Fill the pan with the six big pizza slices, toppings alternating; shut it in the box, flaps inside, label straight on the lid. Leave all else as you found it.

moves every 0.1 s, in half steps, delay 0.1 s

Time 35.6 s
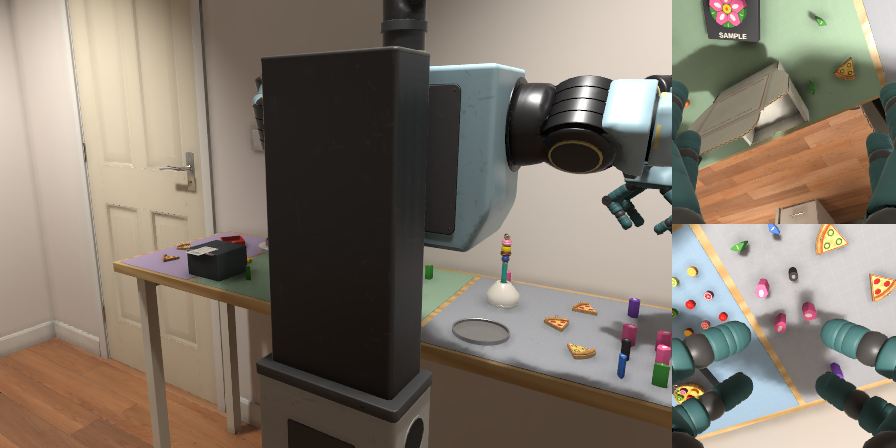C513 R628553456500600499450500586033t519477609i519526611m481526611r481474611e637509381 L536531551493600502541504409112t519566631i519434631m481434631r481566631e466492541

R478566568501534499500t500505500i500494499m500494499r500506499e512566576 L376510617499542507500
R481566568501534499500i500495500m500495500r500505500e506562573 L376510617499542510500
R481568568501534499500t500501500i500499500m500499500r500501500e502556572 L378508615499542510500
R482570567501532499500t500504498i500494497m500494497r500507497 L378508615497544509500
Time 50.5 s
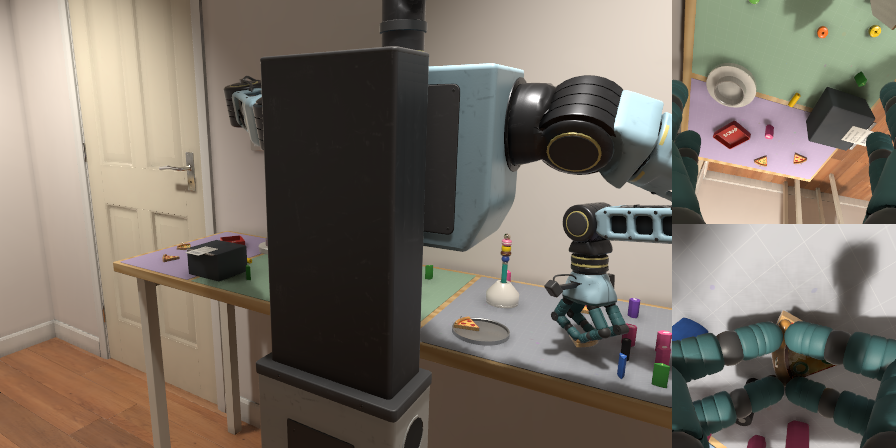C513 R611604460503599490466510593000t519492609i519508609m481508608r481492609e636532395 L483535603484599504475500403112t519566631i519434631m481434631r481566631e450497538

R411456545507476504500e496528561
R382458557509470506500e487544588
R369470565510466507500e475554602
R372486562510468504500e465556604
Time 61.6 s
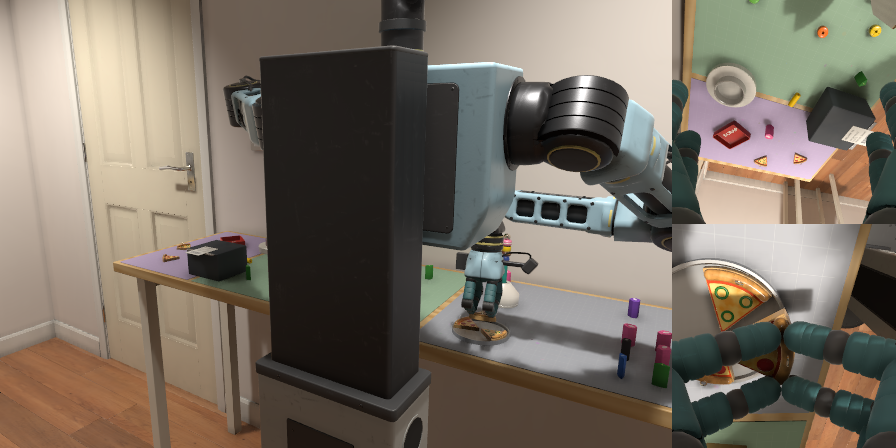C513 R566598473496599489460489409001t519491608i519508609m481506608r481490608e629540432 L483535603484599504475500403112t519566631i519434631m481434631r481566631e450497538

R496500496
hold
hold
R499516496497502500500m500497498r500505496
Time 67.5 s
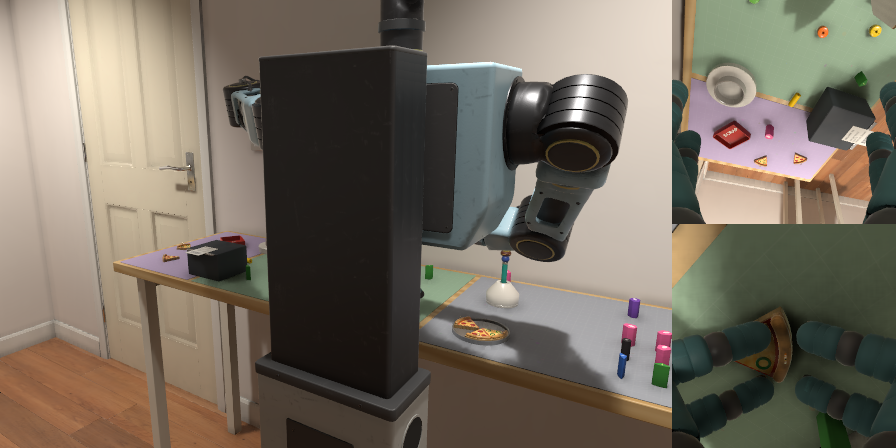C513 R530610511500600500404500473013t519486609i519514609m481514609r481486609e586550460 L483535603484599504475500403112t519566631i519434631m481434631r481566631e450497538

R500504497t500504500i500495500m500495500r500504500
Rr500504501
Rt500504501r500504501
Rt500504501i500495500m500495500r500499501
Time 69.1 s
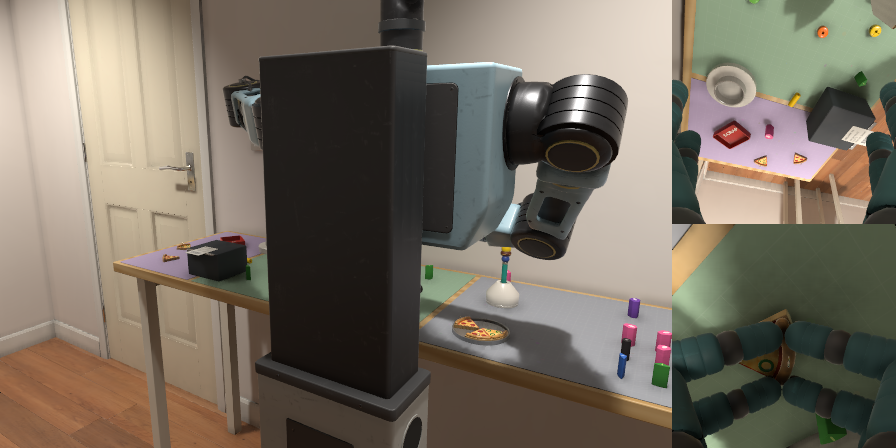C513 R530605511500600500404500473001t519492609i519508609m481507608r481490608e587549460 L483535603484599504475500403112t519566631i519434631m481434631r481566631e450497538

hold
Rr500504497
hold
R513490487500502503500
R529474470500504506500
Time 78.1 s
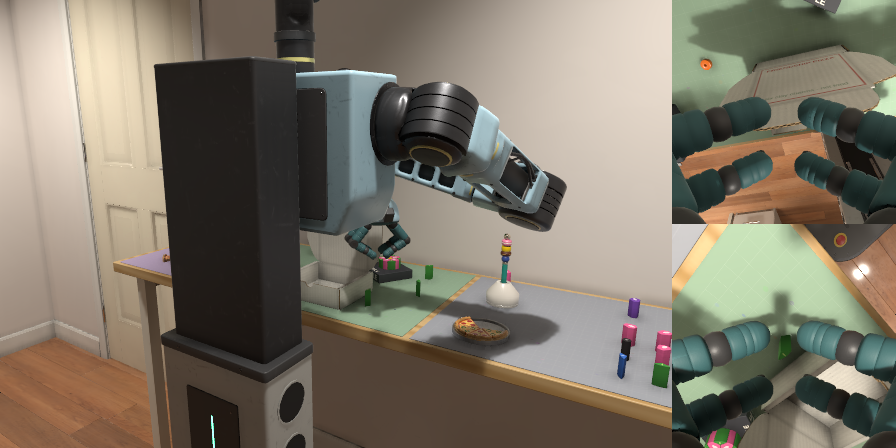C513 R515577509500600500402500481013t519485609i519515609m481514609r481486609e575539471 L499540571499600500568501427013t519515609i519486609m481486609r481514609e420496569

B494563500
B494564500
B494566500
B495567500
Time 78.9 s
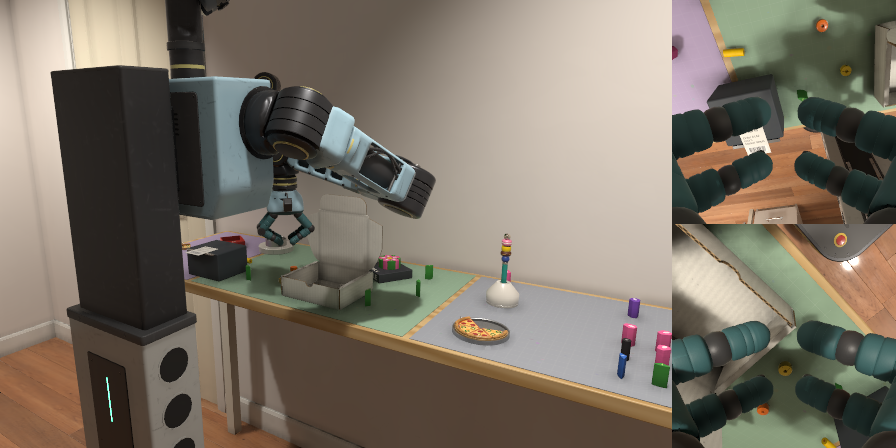C513 R467577535500600500402500481013t519485609i519515609m481514609r481486609e530539496 L451540597499600500568501427013t519515609i519486609m481486609r481514609e375496594

B494566501
B494565500
B495564500
B495562500
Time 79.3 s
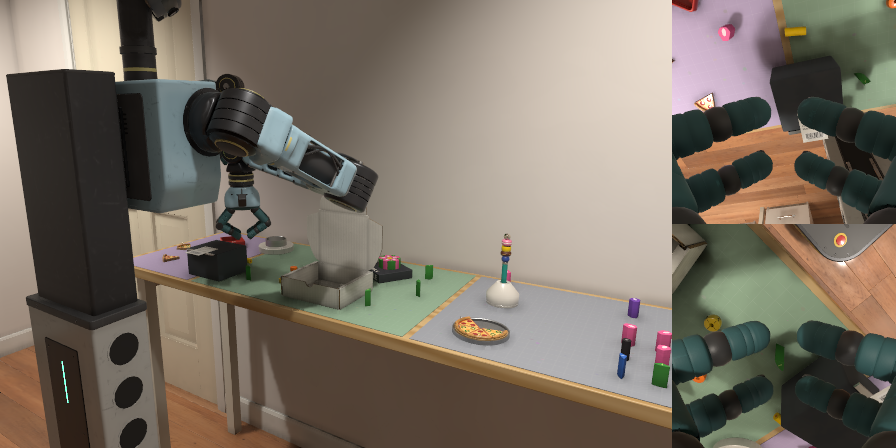C513 R437577552500600500402500481013t519485609i519515609m481514609r481486609e497539514 L421540613499600500568501427013t519515609i519486609m481486609r481514609e343496612

B495559500
B495557500
B495554500
B495551500
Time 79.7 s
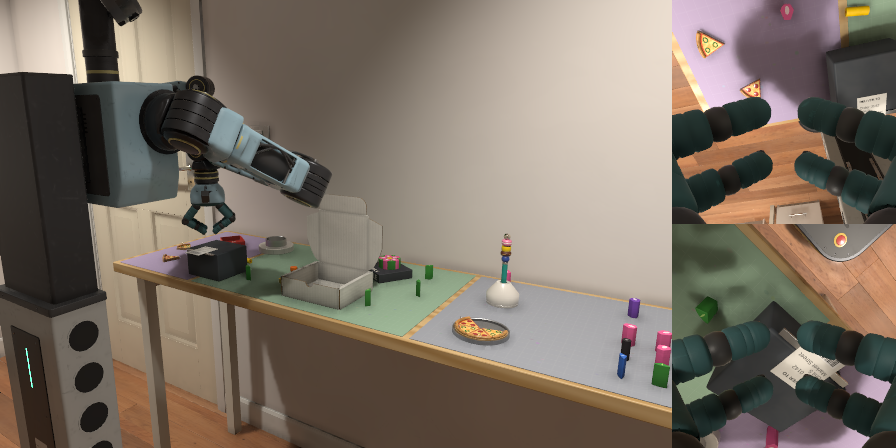C513 R417577563500600500402500481013t519485609i519515609m481514609r481486609e480539523 L401540625499600500568500427013t519515609i519486609m481486609r481514609e326496621

B496547500
B496544500
B497540500
B497536500
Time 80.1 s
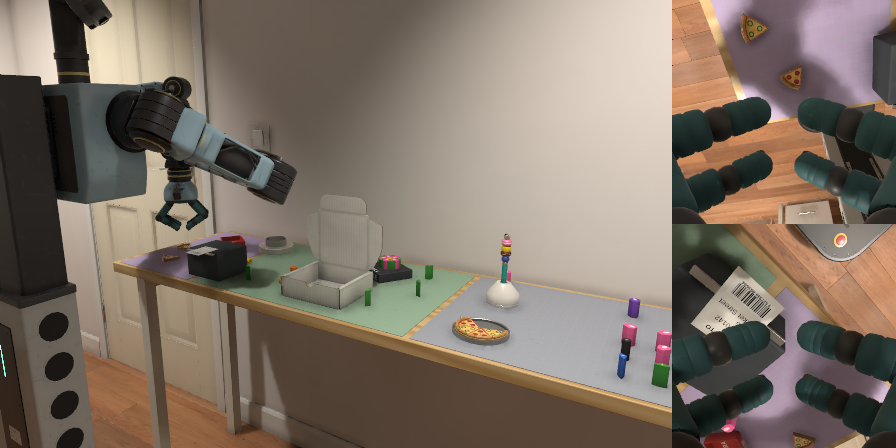C513 R398577573500600500402500481013t519485609i519515609m481514609r481486609e462539533 L382540635499600500568500427013t519515609i519486609m481486609r481514609e307496631

B497531500
B498526500
B498522500
B498517500
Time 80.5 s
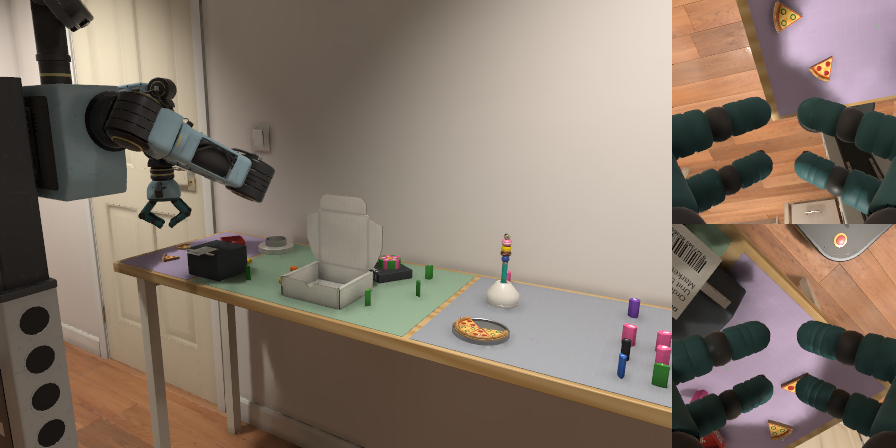C513 R386577580500600500402500481013t519485609i519515609m481514609r481486609e449539540 L369540642499600500568500427013t519515609i519486609m481486609r481514609e295496638

B499512500
B500507500
hold
hold
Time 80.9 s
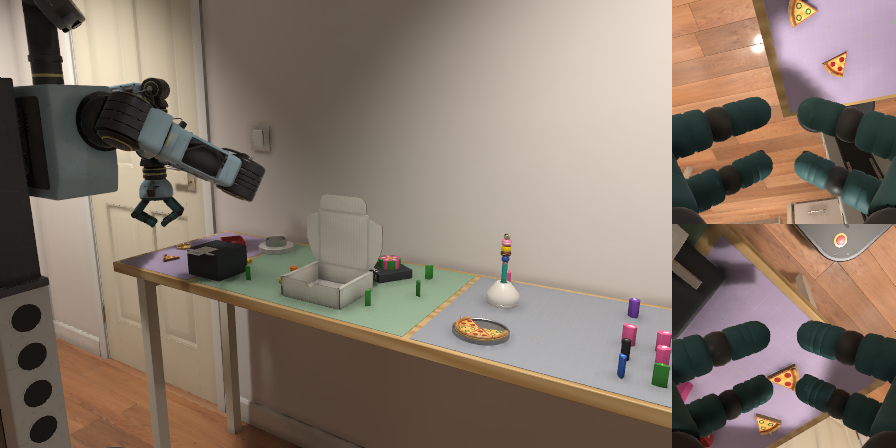C513 R380577583500600500402500481013t519485609i519515609m481514609r481486609e444539543 L364540645499600500568500427013t519515609i519486609m481486609r481514609e290496641

hold
hold
hold
L503532500
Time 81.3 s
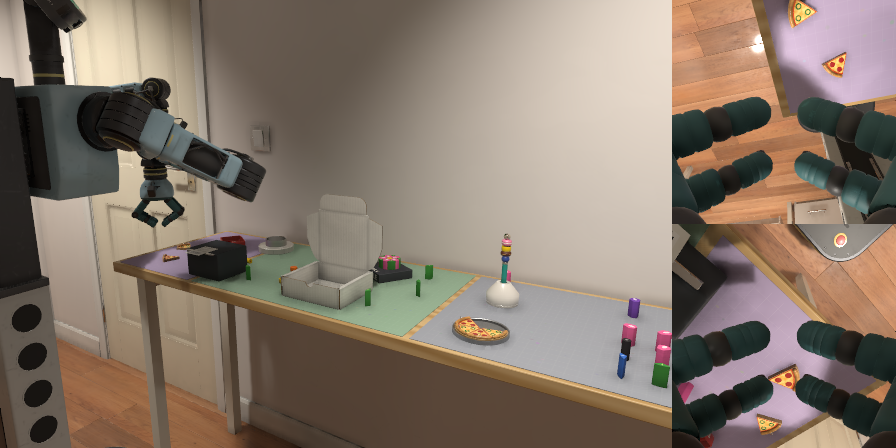C513 R381577583500600500402500481013t519485609i519515609m481514609r481486609e444539543 L365540644499600500568501427013t519515609i519486609m481486609r481514609e289496641

L507568501500498500500
L514614503500496500500
L517646506
L518668507501496499500
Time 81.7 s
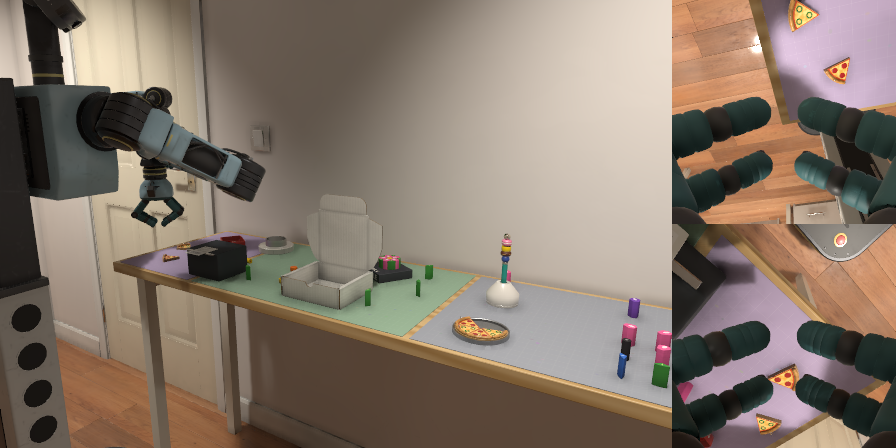C513 R381577583500600500402500481013t519485609i519515609m481514609r481486609e444539543 L366552645499600500569501428013t519515609i519486609m481486609r481514609e291502642

L518676507500496497500
L517670506
L516656504503496497500e531556497
L511628503e530548496
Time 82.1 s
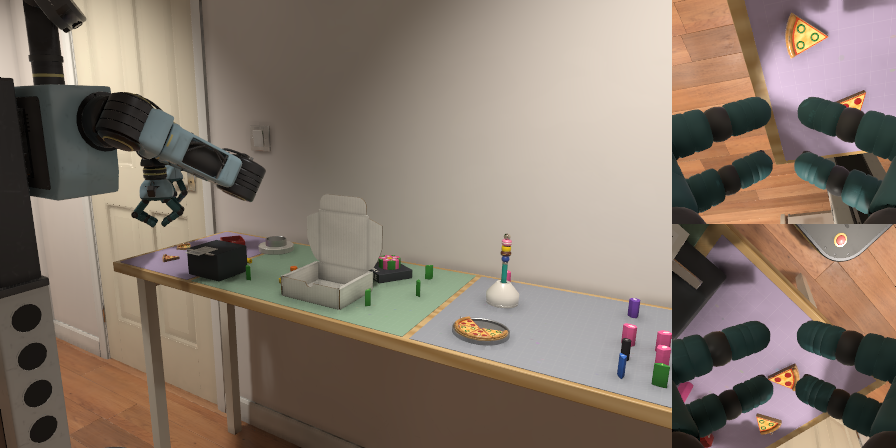C513 R381577583500600500402500481013t519485609i519515609m481514609r481486609e444539543 L369580647499600499571500429013t519515609i519486609m481486609r481514609e295513642

L510596501503498497500
L504560499
hold
hold
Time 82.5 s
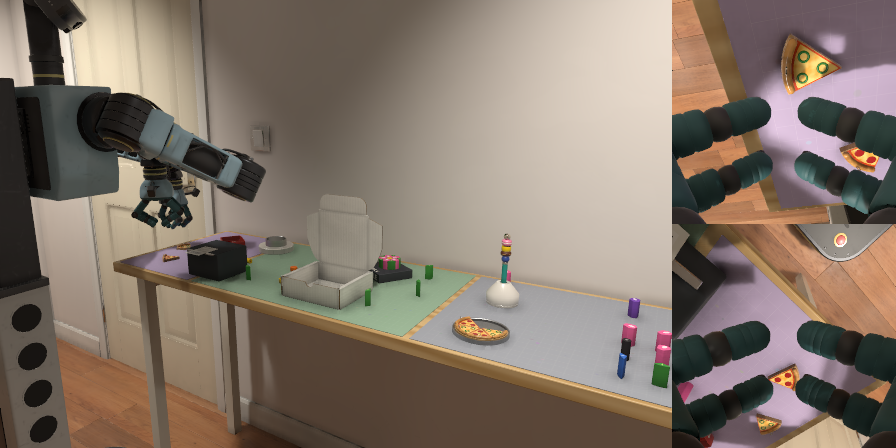C513 R381577583500600500402500481013t519485609i519515609m481514609r481486609e444539543 L371595647500600500572500430013t519515609i519486609m481486609r481514609e298517641

hold
hold
hold
L510520507
L520542514
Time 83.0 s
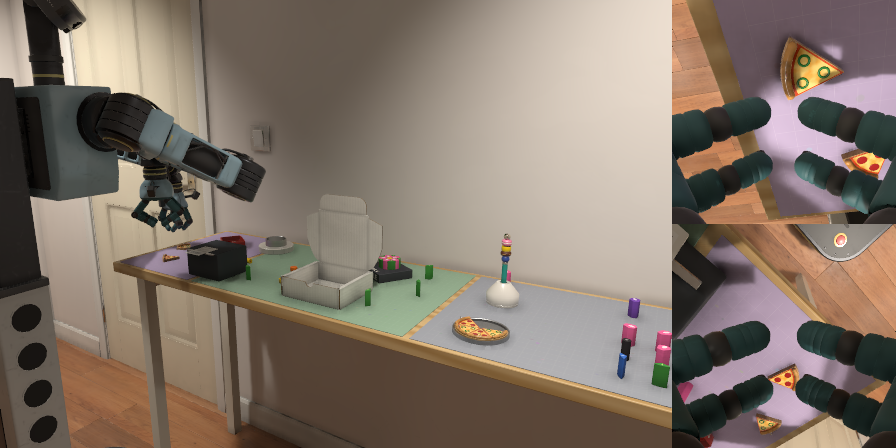C513 R381577583500600500402500481013t519485609i519515609m481514609r481486609e444539543 L371597647500600500571500430013t519515609i519486609m481486609r481514609e298518641

L523556514500498500500
L517556511
L511548506
L504536501
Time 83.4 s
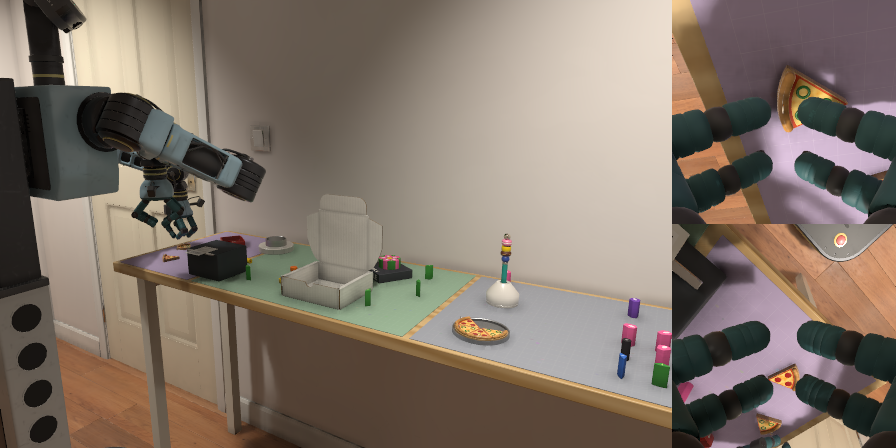C513 R381577583500600500402500481013t519485609i519515609m481514609r481486609e444539543 L374604649500600500572500431013t519515609i519486609m481486609r481514609e303522640

L501526499
L500518497
L499510499
hold
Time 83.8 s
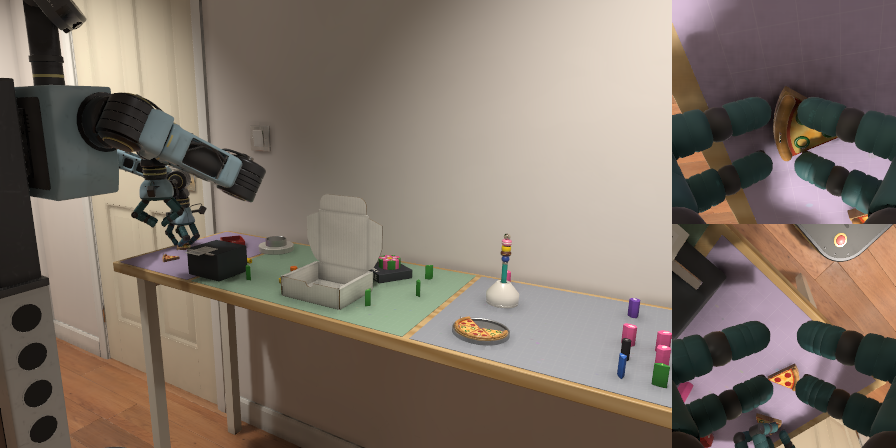C513 R381577583500600500402500481013t519485609i519515609m481514609r481486609e444539543 L375610650500600500572500431013t519514609i519486609m481486609r481514609e305524639

hold
Lt500496500i500505500m500505500r500496500
Lr500496501
Lt500496501i500505500m500505500r500496501
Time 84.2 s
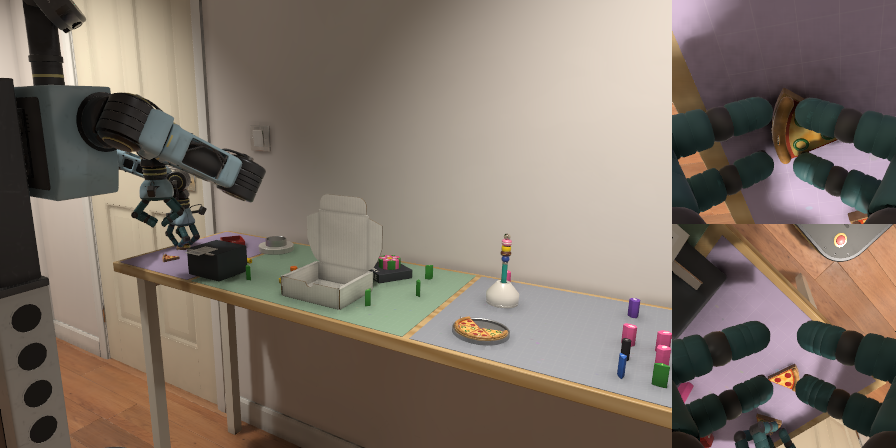C513 R381577583500600500402500481013t519485609i519515609m481514609r481486609e444539543 L375610650500600500572500431008t519512608i519487609m481487609r481512608e305525639

Lt500496501i500505500m500505500r500496501
Lt500500501i500505500m500505500r500496501
Li500505500m500505500r500501501
Lt500499499i500501498m500502498r500499499
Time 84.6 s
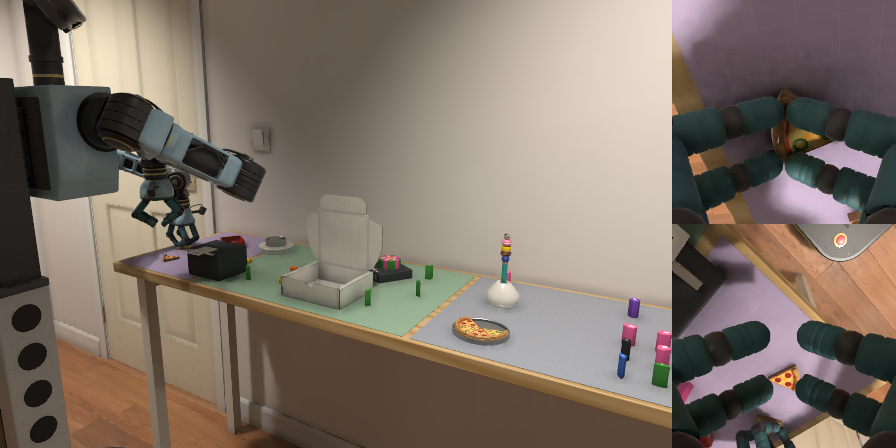C513 R381577583500600500402500481013t519485609i519515609m481514609r481486609e444539543 L375610650500600500572500431001t519509609i519492610m481492610r481509609e305525639

Lt500497498i500502497m500503497r500496497
hold
L499496499
L499486499
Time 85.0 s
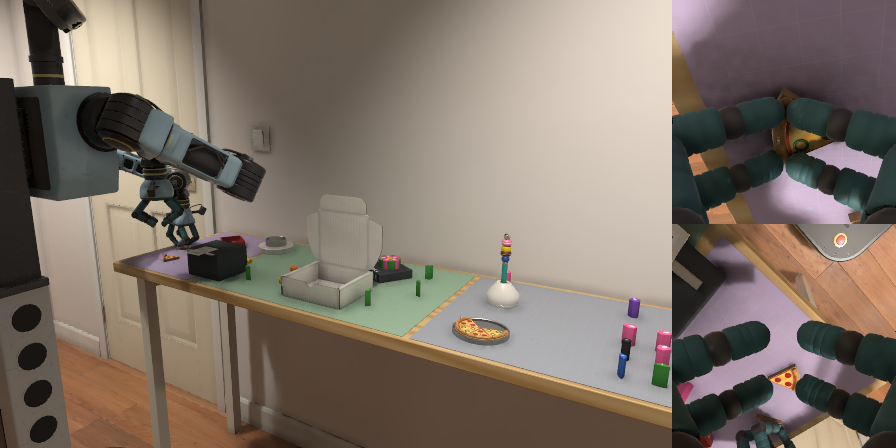C513 R381577583500600500402500481013t519485609i519515609m481514609r481486609e444539543 L375610650500600500572500431001t519509608i519492609m481492609r481509608e305525639

L499470499i500503498m500504497
L499458499
L499464499t500497498i500505497m500505496r500495497
L500478497
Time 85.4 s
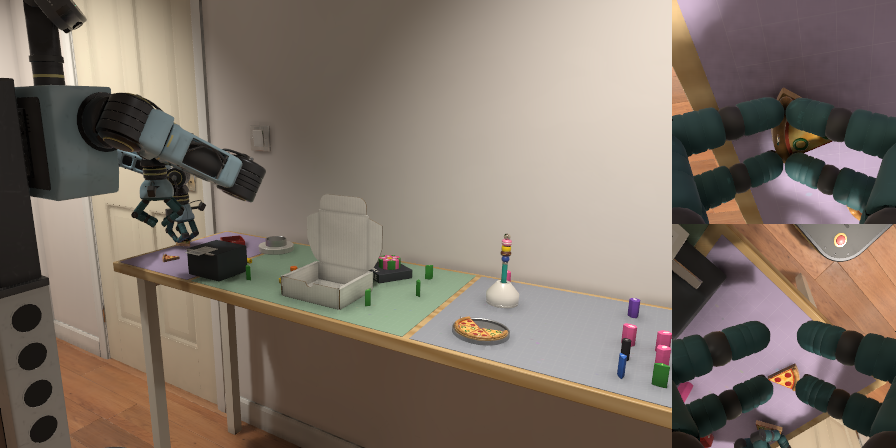C513 R381577583500600500402500481013t519485609i519515609m481514609r481486609e444539543 L375606650500600500572500431000t519509608i519492609m481492609r481509608e304523640

hold
hold
hold
R492510520e496482518 L486478514
R483520545e485478535 L469454534
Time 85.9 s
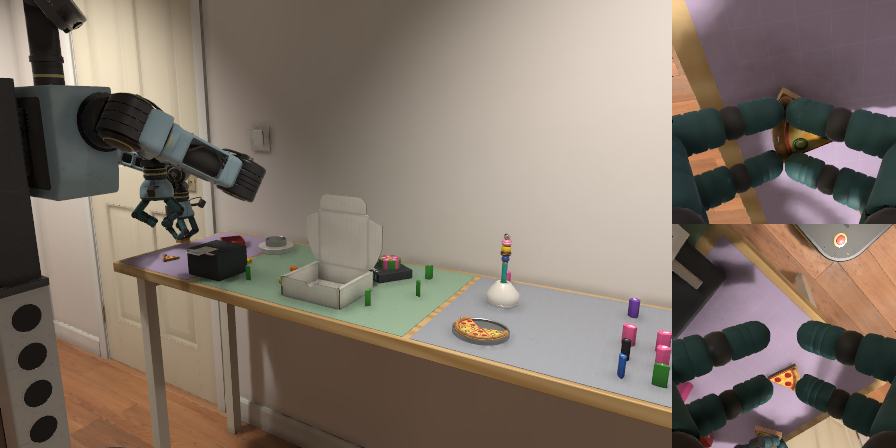C513 R381578583500600500402500481013t519485609i519515609m481514609r481486609e444538544 L374603650500600500572500431000t519509608i519492609m481492609r481509608e303521640

R472532582500498500500e465482553 L447424554
R464540608 L424402563
R458548622 L404386554
R459552625503498500500 L393380538
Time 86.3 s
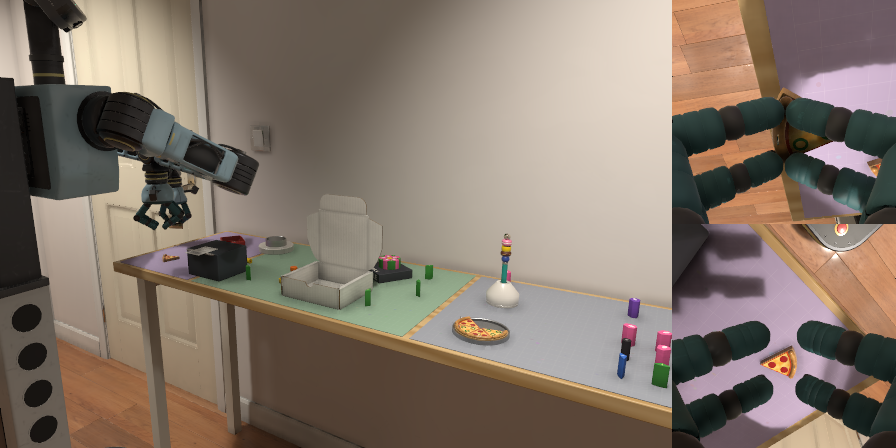C513 R377583596500600499402500480013t519485609i519515609m481514609r481486609e439536551 L366592659501600500572500431000t519509608i519492609m481492609r481509608e296516641

R460554618 L386378508
R465554606 L384382481
R472548582 L392394453
R481540560503498500500 L408408437
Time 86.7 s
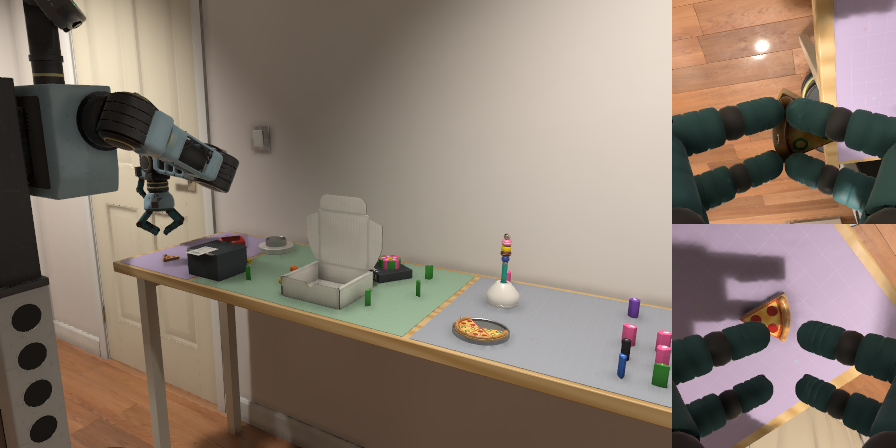C513 R370592616500600499402500480013t519485609i519515609m481514609r481486609e426536561 L347572660501600501572499431000t519509608i519492609m481492609r481509608e276508639

R489526534 L430428434
R496514516 L451448441
L471470458
hold
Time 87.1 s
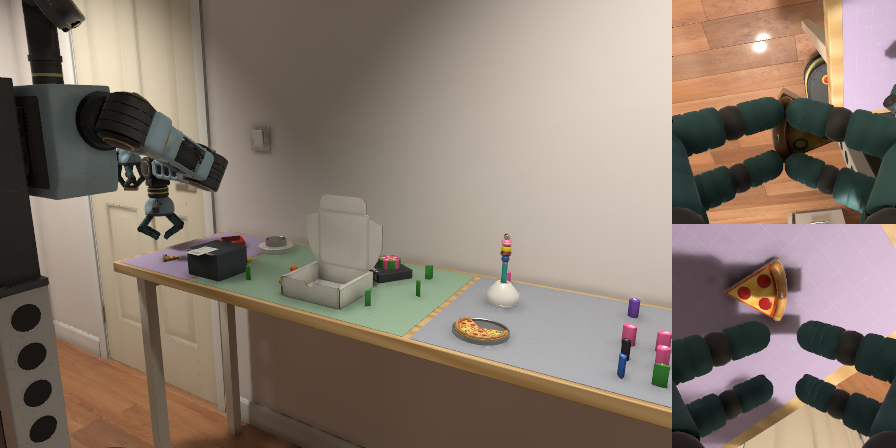C513 R368596622500600499402500479013t519485609i519515609m481514609r481486609e418537564 L336561651501600501572500431000t519509608i519492609m481492609r481509608e262505632

R501500499
hold
hold
hold
R506522483
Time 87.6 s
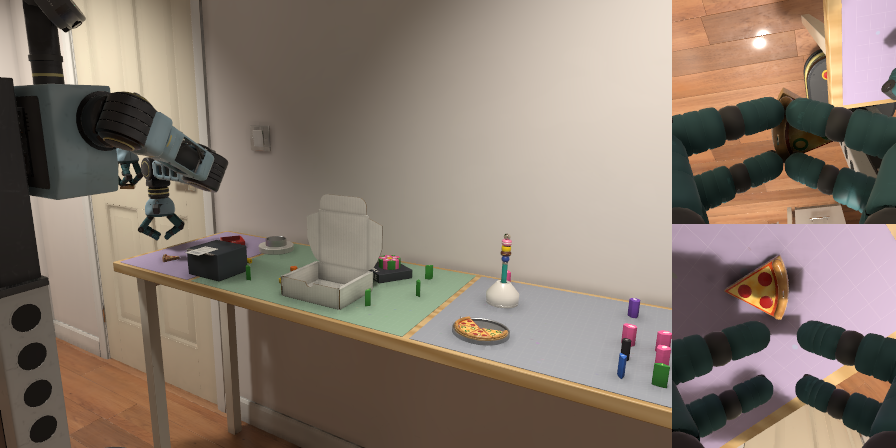C513 R368597622500600500402500479013t519485609i519515609m481514609r481486609e418537564 L335560649500600500572500431000t519509608i519492609m481492609r481509608e260504631

R510544470
R510558467503500500500
R507556473
R504546482 L500498497
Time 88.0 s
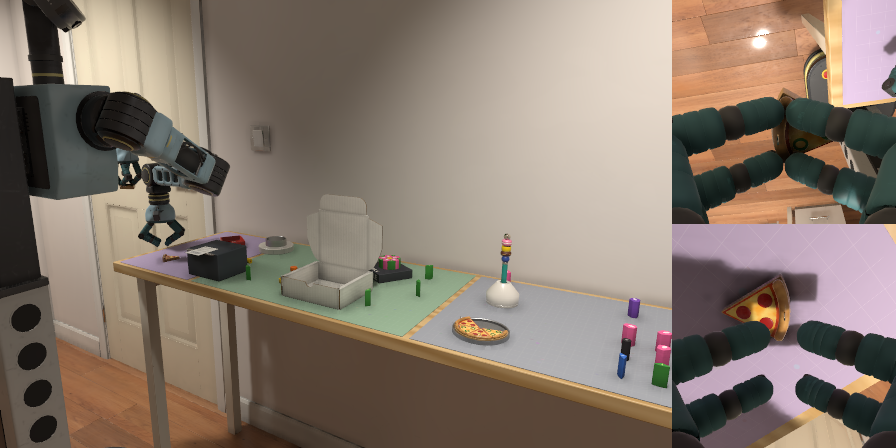C513 R370603619500600500402500479013t519485609i519515609m481514609r481486609e420541561 L335560649500600500572500431000t519509608i519492609m481492609r481509608e260504631

R501536490
R501526496
R500520497
hold
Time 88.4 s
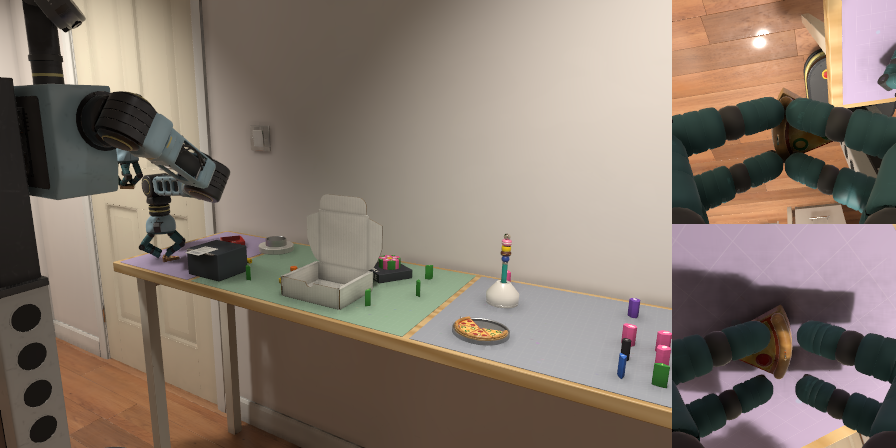C513 R370609617500600501402501479013t519485609i519515609m481514609r481486609e420542560 L335560649500600500572500431000t519509608i519492609m481492609r481509608e260504631

hold
hold
Rt500504501i500495500m500495500r500504501
hold
Rt500504501i500495500m500495500r500504501
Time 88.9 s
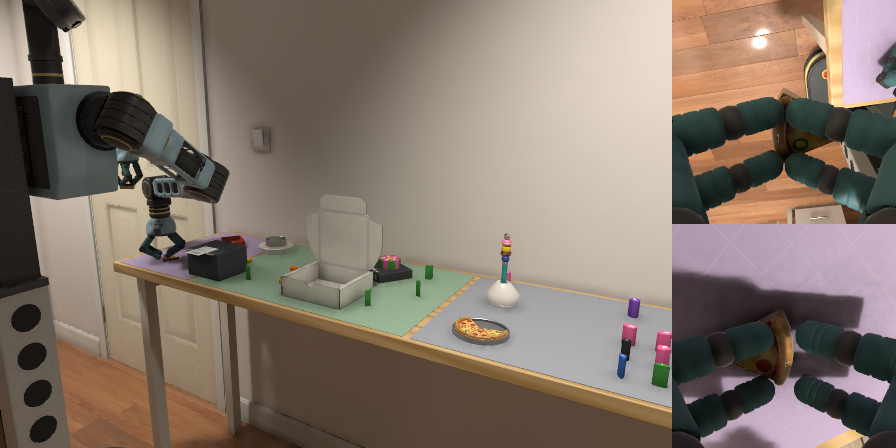C513 R370610617501600501402501479008t519488608i519513609m481513609r481488608e420543560 L335560649500600500572500431000t519509608i519492609m481492609r481509608e260504631

Rt500500501i500495500m500495500r500500501
R500502497t500498501i500495500m500495500
Ri500495500m500495500
Rt500501500i500499498m500499499r500502499
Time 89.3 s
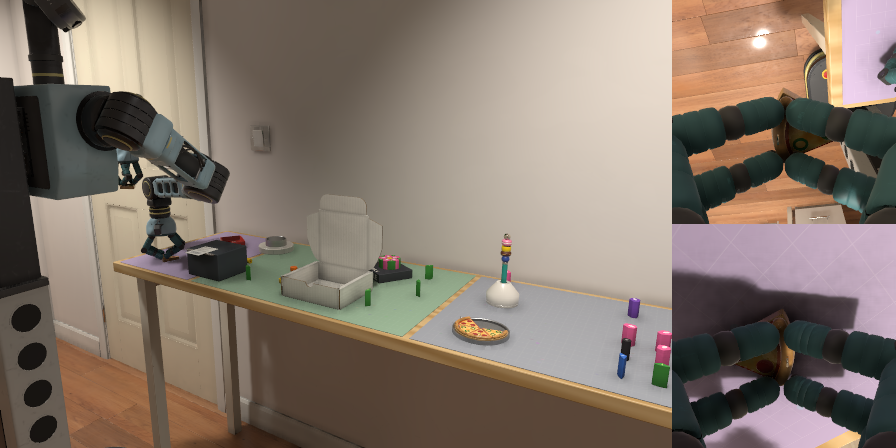C513 R370610617500600501402501479002t519490608i519507610m481507609r481489609e420543560 L335560649500600500572500431000t519509608i519492609m481492609r481509608e260504631

Rt500503499i500498497m500499498r500505498
hold
R500496497m500498498r500504498
R500486497
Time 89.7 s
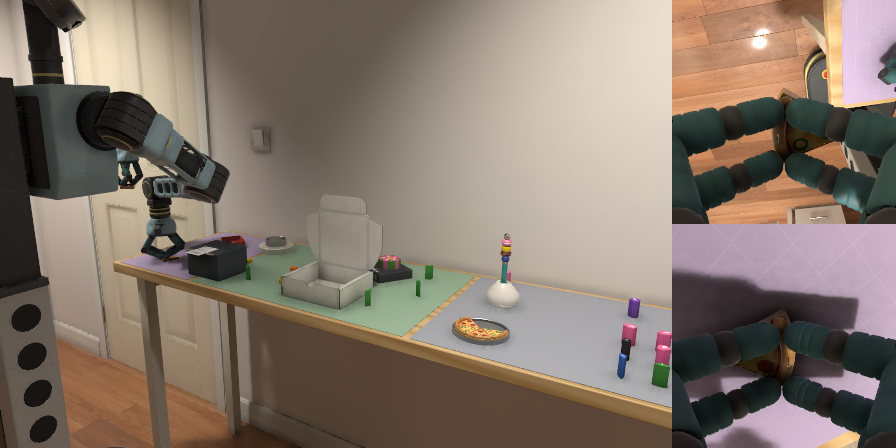C513 R370610617500600501402501479002t519491608i519508609m481507609r481491608e420543560 L335560649500600500572500431000t519509608i519492609m481492609r481509608e260504631

R500470497
R500458497i500496497m500497497
R500464497t500503498m500496497r500504498
Ri500495497
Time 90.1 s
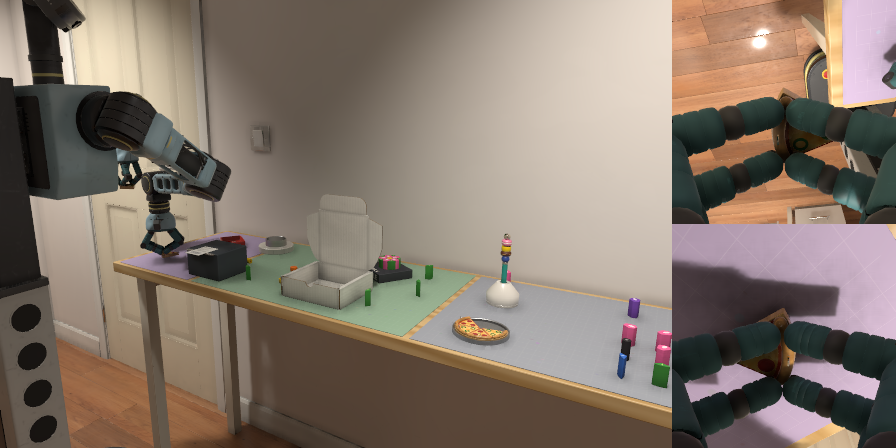C513 R370606617500600501402501479001t519491609i519508609m481507608r481491608e421542560 L335560649500600500572500431000t519509608i519492609m481492609r481509608e260504631

hold
Rr500504497
hold
hold
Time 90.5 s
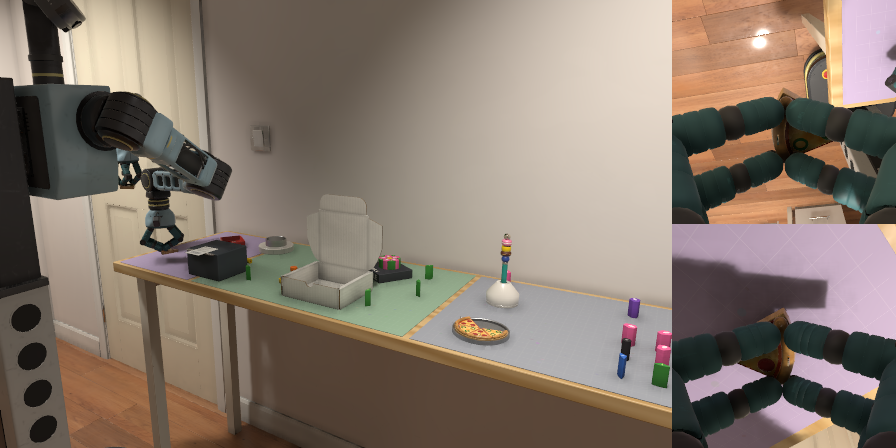C513 R370604617500600501402501479001t519491608i519508609m481507608r481491608e421541561 L335560649500600500572500431000t519509608i519492609m481492609r481509608e260504631

R523478486500526500500 Lt500498499i500504497m500506495r500495496
R546454473500554500500
R576426454501590499500e575492461
R600408441501616496500
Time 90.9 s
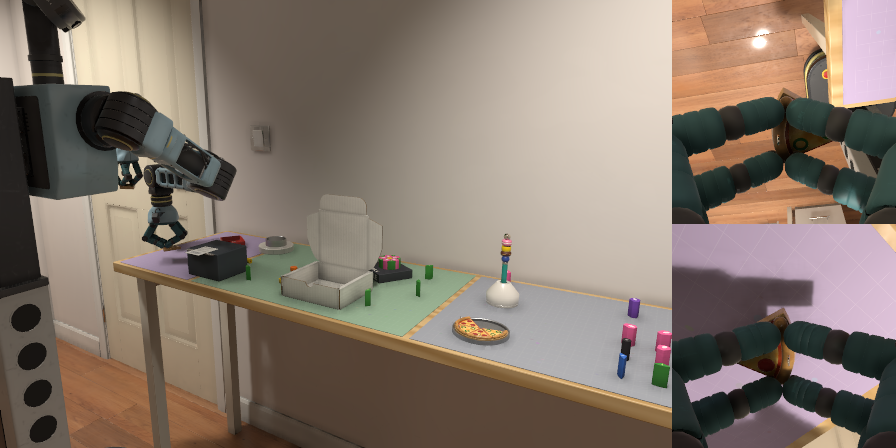C513 R374600615500600501400500496001t519491608i519508609m481507608r481491608e424541559 L335560649500600500572500431000t519509608i519492609m481492609r481509608e260504631

R618398431501634496500
R627396426503642494500e594478424
R631398424504646496500e600450421
R632400423504646496500e604420417
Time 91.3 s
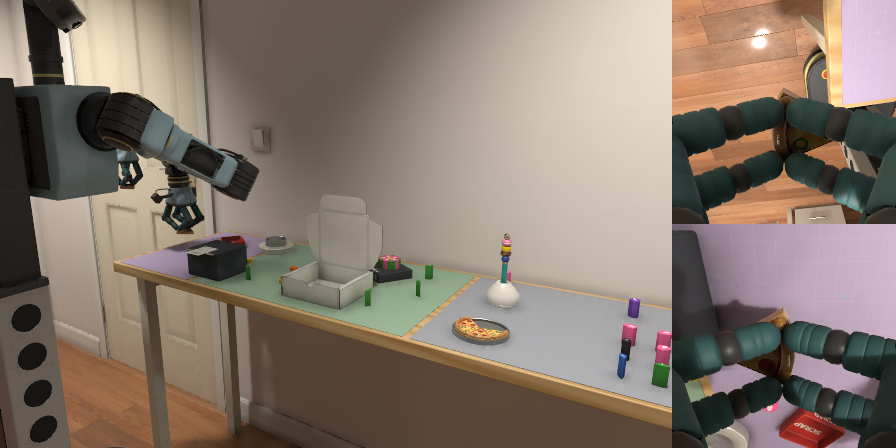C513 R392584604503600502424501565001t519491608i519508609m481507608r481491608e440539548 L335560649500600500572500431000t519509609i519492609m481492609r481509608e260505631

R634402421506646497500e597410407
R632404420506646497500e583412399
R632406420507646496500e566428391
R631408421508646497500e550444384
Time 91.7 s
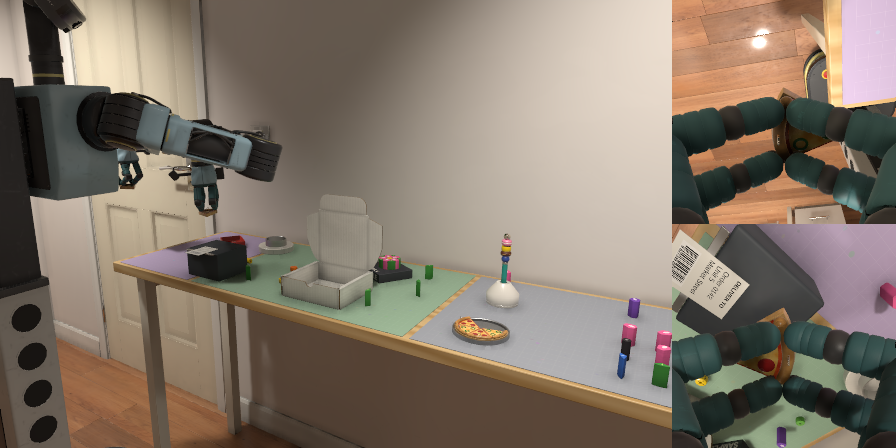C513 R414568592506600502496498600001t519491608i519508609m481507608r481491608e456526533 L335560649500600500572500431000t519509609i519492609m481492609r481509608e260505631

R630410423510646496500e536450387
R627412423511644497500
R618418428511636497500
R606426436511624497500
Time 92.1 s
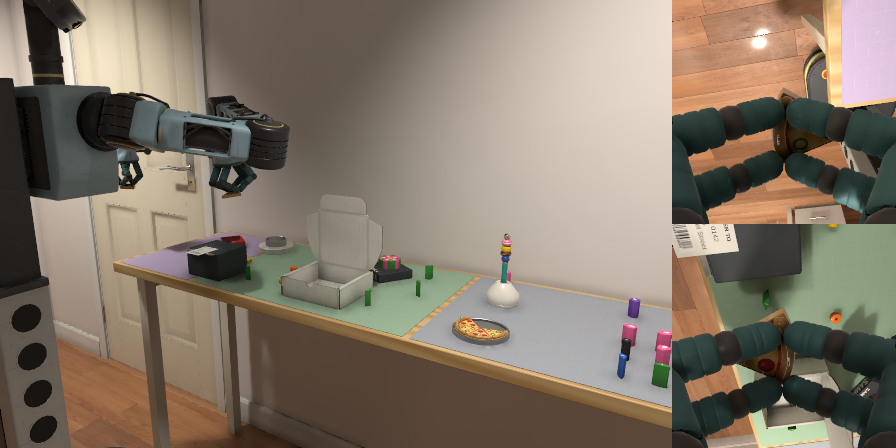C513 R435553580509600502570492571001t519491608i519508609m481507608r481491608e463517514 L335560649500600500572500431000t519509609i519492609m481492609r481509608e260505631

R584438448508604497500
R563452461507580499500
R539470474504550499500
hold
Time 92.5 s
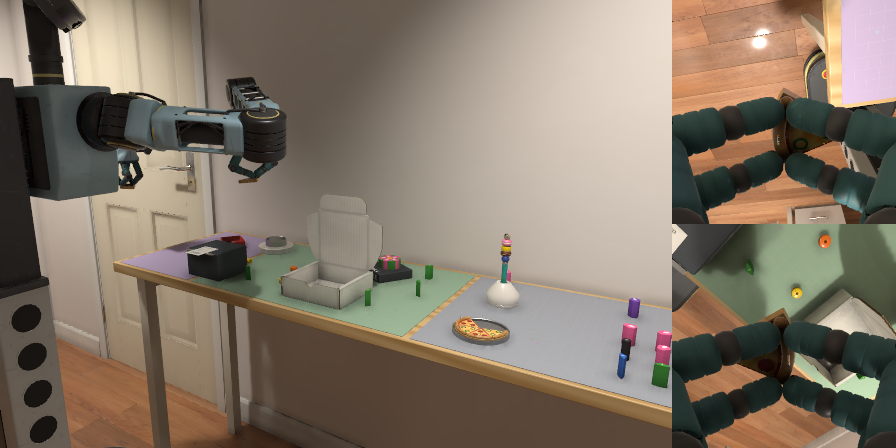C513 R450543571511599502597489519001t519491608i519508609m481507608r481491608e463511500 L335560649500600500572500431000t519509609i519492609m481492609r481509608e260505631

hold
hold
Rt500504497m500497498
hold
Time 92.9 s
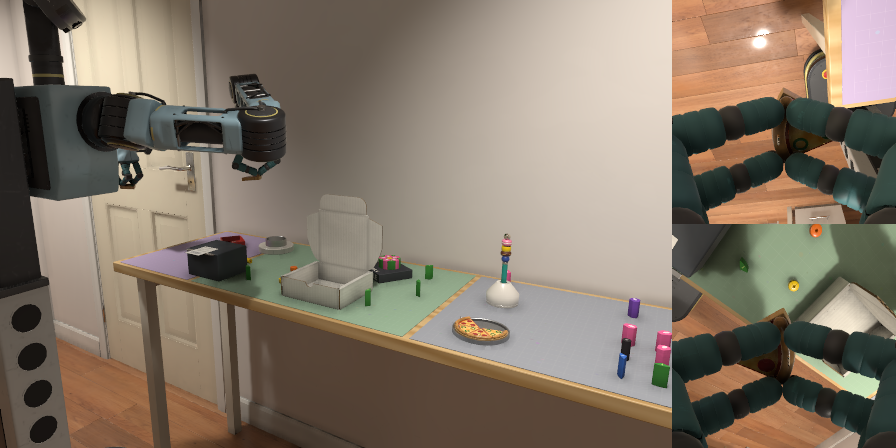C513 R451543571511599502598488515001t519491608i519508609m481507608r481491608e463511499 L335560649500600500572500431000t519509609i519492609m481492609r481509608e260505631

B500499500
B500495500
B500490500
B500484500
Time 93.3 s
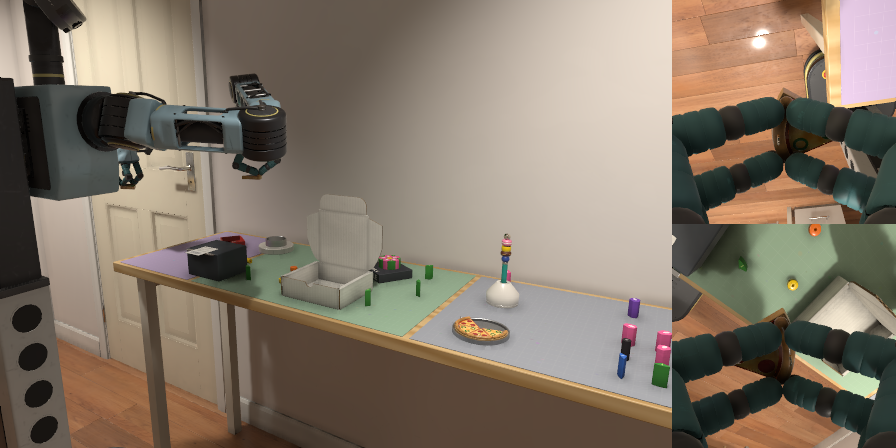C513 R451542570512599502598488516001t519491608i519508609m481507609r481491608e464511499 L336560649500600500572500431000t519509609i519492609m481492609r481509608e261505631

B500479500
B500474500
B500470500
B500465500
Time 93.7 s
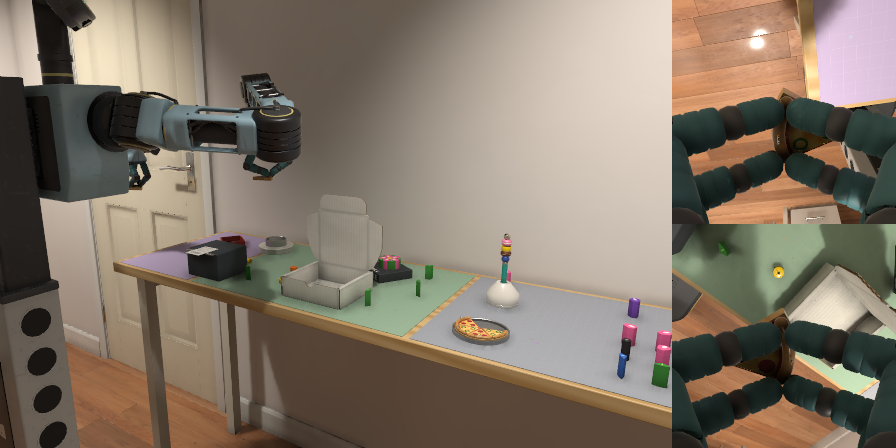C513 R460543565512599502598488516001t519491608i519508610m481507609r481491608e471511494 L344560643500600500572500431000t519509609i519492609m481492609r481509608e268505626

B500460500
B500456500
B501452500
B501448500
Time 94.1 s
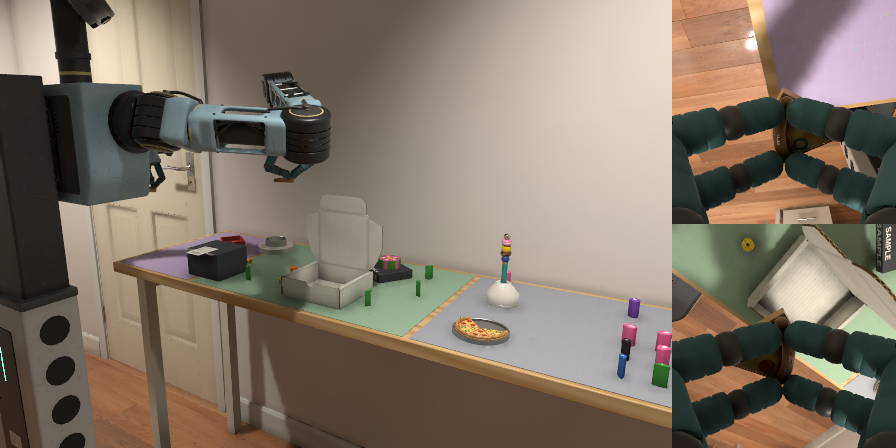C513 R475543555512599502598488516001t519491608i519508610m481507609r481491608e486511484 L359560633500600500572500431000t519509609i519492609m481492609r481509608e283505616

B500445500
B500442500
B500439499
B500437499
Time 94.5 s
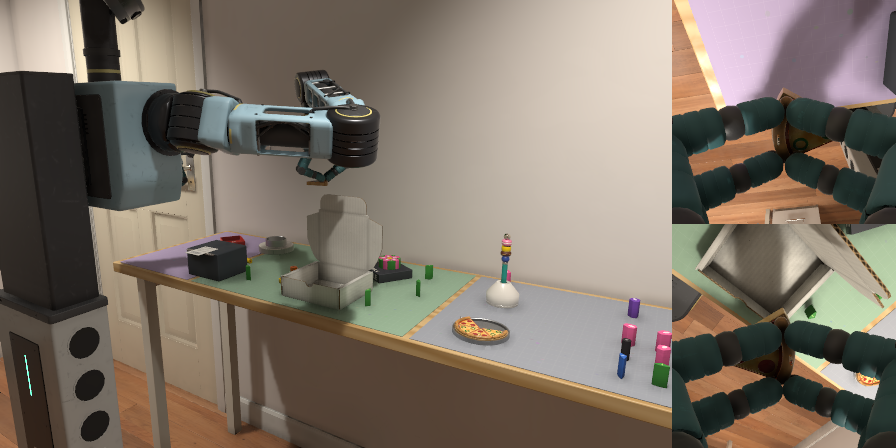C513 R496543541512599502598488516001t519491608i519508610m481507609r481491608e506511471 L380560619500600500572500431000t519509609i519492609m481492609r481509608e303505603

B500435500
B501433500
B501431500
Rt500503498i500494495r500503499 B500430500
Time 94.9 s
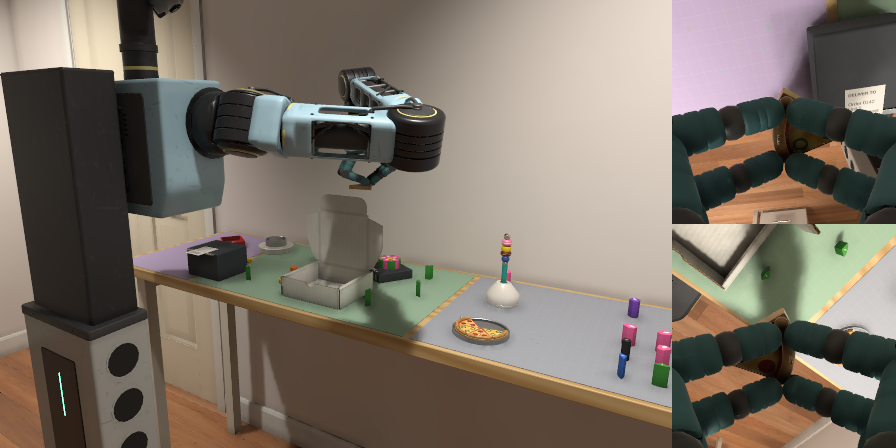C513 R524543522512599502598488515001t519491608i519508610m481507609r481491608e537511451 L408560601500600500572500431000t519509609i519492609m481492609r481509608e333505583

B500430500
B500431500
B500431500
B500431500
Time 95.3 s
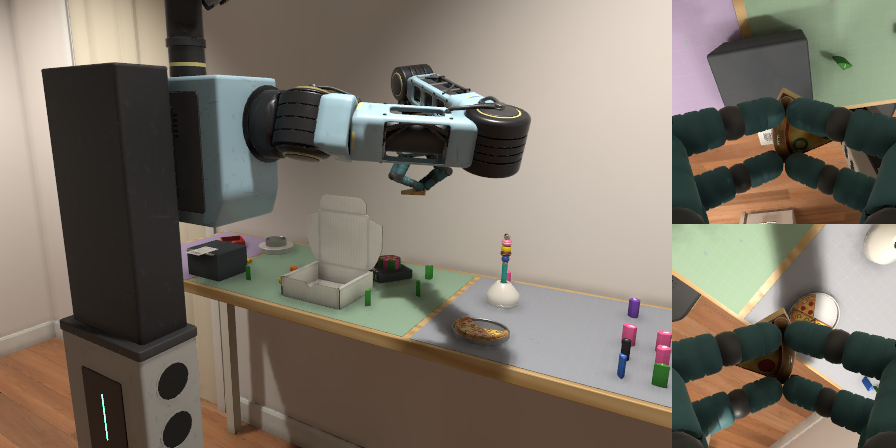C513 R546543507512599502598488515001t519491608i519508609m481507609r481491608e556511438 L431560585500600500572500431000t519509609i519492609m481492609r481509608e353505570

B501432500
B501434500
B500436499
B500438499
